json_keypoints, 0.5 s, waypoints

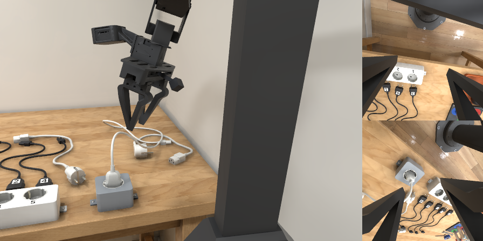R 396 -414 191, 3 30 -95, -88 46 12, 48. L 285 -3 220, -3 0 -100, -1 100 0, 66. Camera -122 -383 369, 92 -20 -33, -20 -98 2
{"right": {"points": [392.9, -450.1, 305.8, 425.9, -429.3, 187.3, 366.1, -398.2, 195.6]}, "left": {"points": [289.3, -3.3, 339.6, 284.9, 40.2, 219.8, 285.5, -45.8, 219.4]}}

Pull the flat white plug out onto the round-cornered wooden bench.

{"right": {"points": [465.4, -451.8, 244.7, 487.0, -394.0, 136.3, 419.4, -400.2, 140.9]}, "left": {"points": [289.2, -3.2, 339.5, 284.9, 40.2, 219.7, 285.5, -45.8, 219.5]}}
